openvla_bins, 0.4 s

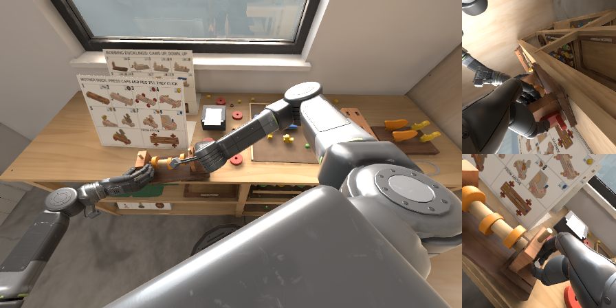R -119 29 644, -9 53 84, -29 -82 49, 8, tips 15 35 125, 24 57 126, 6 58 126, -10 43 56, -22 42 51. L -341 62 602, 20 -61 77, -97 -25 5, 39, tips 15 -19 125, 21 -73 125, 4 -73 125, -13 -74 122, -28 -76 109. Base. Head -27 55. Camera 602, 1 -55 -83

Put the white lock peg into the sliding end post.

128 129 129 128 128 128 0 128 128 128 128 128 128 128 128 128 128 128 128 128 128 128 128 128 128 128 128 128 63 128 128 128 128 128 128 128 128 128 128 128 128 128 128 128 128 128 128 128 128
